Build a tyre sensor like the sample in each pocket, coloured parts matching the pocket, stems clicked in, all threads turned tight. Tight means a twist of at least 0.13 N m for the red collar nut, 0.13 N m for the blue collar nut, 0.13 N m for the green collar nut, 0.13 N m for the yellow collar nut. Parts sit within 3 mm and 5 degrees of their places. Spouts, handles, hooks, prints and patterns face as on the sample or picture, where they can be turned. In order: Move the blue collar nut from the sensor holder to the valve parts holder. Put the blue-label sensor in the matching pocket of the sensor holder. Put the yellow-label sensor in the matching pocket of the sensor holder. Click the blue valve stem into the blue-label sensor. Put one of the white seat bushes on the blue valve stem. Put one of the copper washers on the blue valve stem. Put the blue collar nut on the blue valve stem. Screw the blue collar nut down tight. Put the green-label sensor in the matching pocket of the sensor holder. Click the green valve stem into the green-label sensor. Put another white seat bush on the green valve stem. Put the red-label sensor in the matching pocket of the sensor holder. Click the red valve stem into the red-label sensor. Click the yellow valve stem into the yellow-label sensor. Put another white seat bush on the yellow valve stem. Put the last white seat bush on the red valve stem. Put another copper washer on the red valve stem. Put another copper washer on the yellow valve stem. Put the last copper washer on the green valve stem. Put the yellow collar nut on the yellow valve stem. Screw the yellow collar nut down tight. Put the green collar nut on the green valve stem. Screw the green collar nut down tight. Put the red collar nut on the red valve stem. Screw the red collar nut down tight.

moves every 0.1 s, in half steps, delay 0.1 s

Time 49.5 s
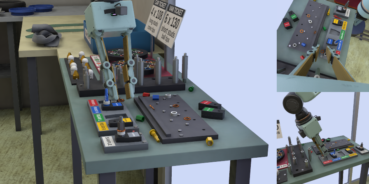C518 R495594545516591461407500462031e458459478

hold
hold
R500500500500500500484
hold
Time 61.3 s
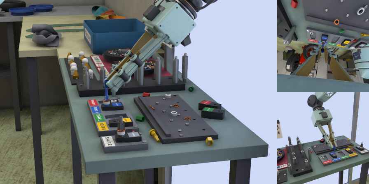C518 R491583531432571480528500404014e497459462

R499508498
R499510498
R500510500
R500510500
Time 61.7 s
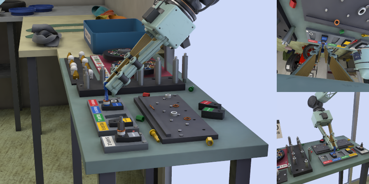C518 R491584530432571480528500404014e497460463

R500510500
R500510500
R500510500
R500512500
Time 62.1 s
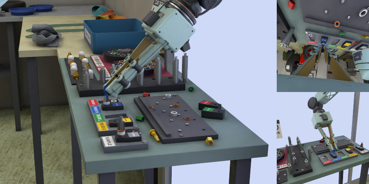C518 R491587530432571480528500404014e498461463

R500512500
R501510502
R501510502
R500512500
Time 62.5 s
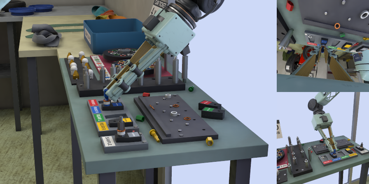C518 R491589531432571480528500404014e498463464

R500512500
R500508500
hold
R500500500500500500500
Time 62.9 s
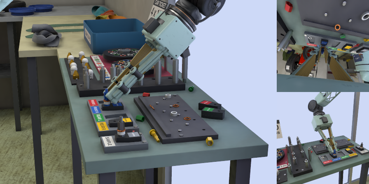C518 R491590531432570480528500404014e498463464

hold
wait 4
R500502500500500500512
hold
hold
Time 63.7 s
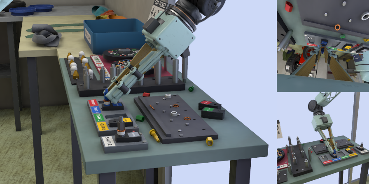C518 R491590530432571480528500404014e498463464

R500500500
hold
R500496500502500499500
R500492500503498495500
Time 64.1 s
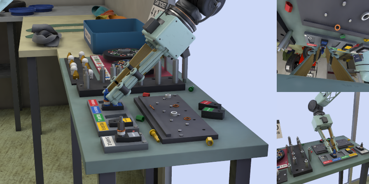C518 R491590531432571480528500404026e498463464

R497484500509494489500
R493478498519488479496
R492476497525480465500
R489480496529472457500
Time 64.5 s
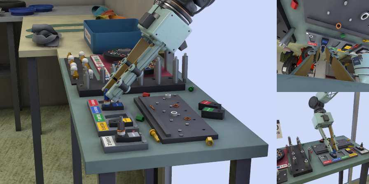C518 R490588530439577483533505406026e494455461

R487490498531468450500
R489496496530464443500
R486500496527462442500
R487506498521468450500
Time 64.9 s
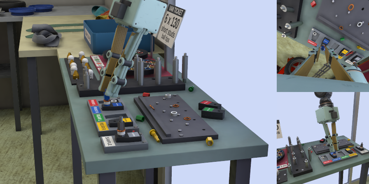C518 R488585529477597493560509420022e469428449

R492508499513478463500
R494506500504486478500
R497504500502494490500
R500504500
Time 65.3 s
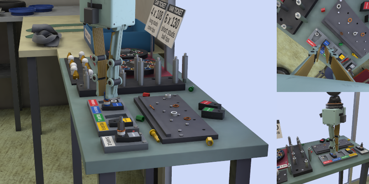C518 R486587529499600500572500431022e459422446

R500500500499500498488
hold
R500500500500500500500
hold
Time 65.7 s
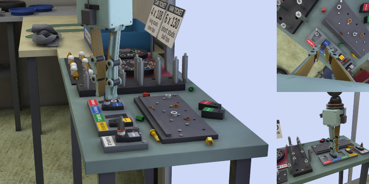C518 R486587529500600500572499431019e459422446

hold
hold
R501502502500500500497
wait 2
R500502500500534500500
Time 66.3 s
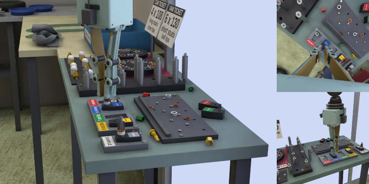C518 R486587529500600500572500431013e459422446

R500502500500566500500
R500502500502578499500
R500502500502580499500
R501502502500582500500
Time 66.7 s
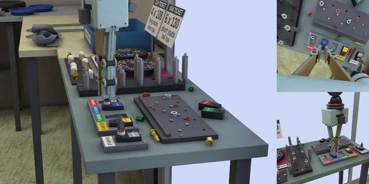C518 R486587529501600501532500405013e459422446

R501502502498580501500
R501502502500580500500
R500502500502580499500
R500502500500580500500
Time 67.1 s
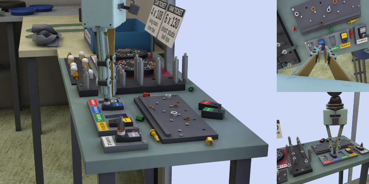C518 R486587529501600500464500407013e459422446

R500502500500580500500
R500502500500580500500
R500502500500580500500
R503502500500580500500
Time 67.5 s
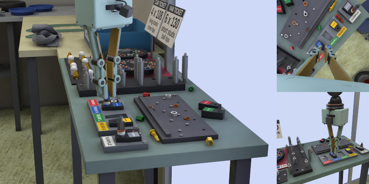C518 R486587529500600500416500446013e459422447

R500502500500580500500
R500502500500580500500
R500502500500580500500
R500502500502580499500
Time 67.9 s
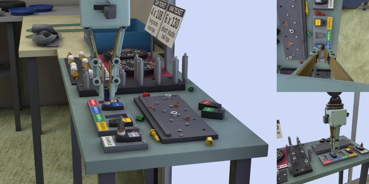C518 R486587529500600500400500505013e459423447

R500502500502580499500
R500502500501580502500
R500502500501580502500
R500502500500582500500
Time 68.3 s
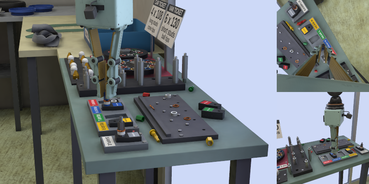C518 R486587529500600500422500562013e459422446

R500502500500582500500
R500502500500580500500
R500502500500580500500
R500502500500580500500
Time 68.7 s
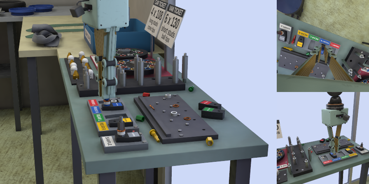C518 R486587529500600500473500596013e459422447

R500502500502580499500
R500502500502580499500
R500502500500580500500
R501504502501580502500
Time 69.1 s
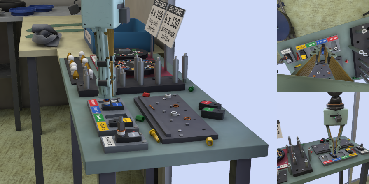C518 R486587529501600500535500594013e459422447

R501504502501580502500
R500504500500580500500
R500504500500580500500
R500504500502580499500
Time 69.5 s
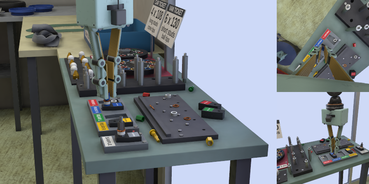C518 R486587529500600500583500556013e459423447

R500504500502580499500
R500504500500580500500
R501504502500576500510
R501504502500552500500
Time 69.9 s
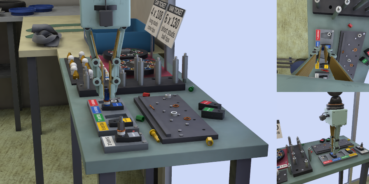C518 R486587529500600500600500498013e459422446

R500504500500522500500
R500500500500506500500
hold
hold
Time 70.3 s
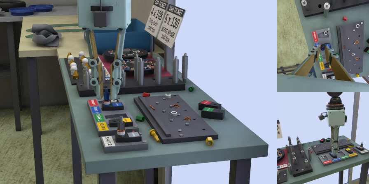C518 R486588529500600500599500488023e459423447

hold
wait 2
R500500500500466500500
R500500500500432500500
R500500500500420500500
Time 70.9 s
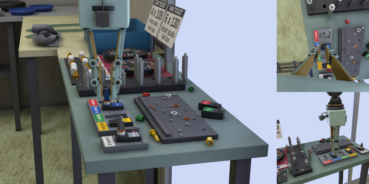C518 R486588529500600500599500514023e459423447

R500500500500420500500
R500500500500420500500
R500500500500420500500
R500498500499420498500
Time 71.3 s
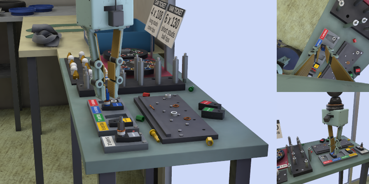C518 R486588529500600500572500569023e459423447

R500498500499420498500
R500500500500422500500
R500502500500422500500
R500500500500420500500
